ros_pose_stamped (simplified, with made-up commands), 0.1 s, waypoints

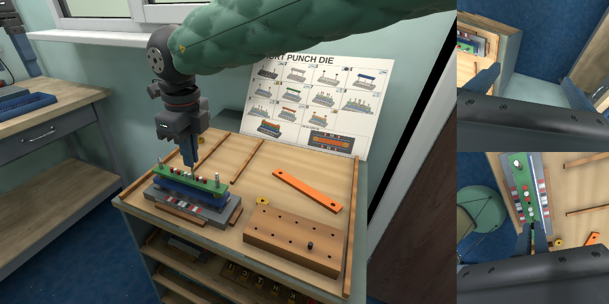R 646 59 145, 0 0 -100, 100 -9 0, 7. L 589 404 324, 0 0 -100, 0 100 0, 110. Base. Camera 309 -171 431, 76 32 -56, 37 -93 -3
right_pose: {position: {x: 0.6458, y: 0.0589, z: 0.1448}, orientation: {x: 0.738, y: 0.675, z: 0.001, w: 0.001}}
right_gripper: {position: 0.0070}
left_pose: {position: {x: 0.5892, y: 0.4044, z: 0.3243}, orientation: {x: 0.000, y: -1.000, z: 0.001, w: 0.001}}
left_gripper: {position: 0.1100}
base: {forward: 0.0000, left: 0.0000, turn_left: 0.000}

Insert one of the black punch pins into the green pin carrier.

right_pose: {position: {x: 0.6460, y: 0.0587, z: 0.1364}, orientation: {x: 0.740, y: 0.673, z: 0.001, w: -0.001}}
right_gripper: {position: 0.0001}
left_pose: {position: {x: 0.5894, y: 0.4047, z: 0.3241}, orientation: {x: 0.000, y: -1.000, z: 0.000, w: 0.000}}
base: {forward: 0.0000, left: 0.0003, turn_left: 0.001}
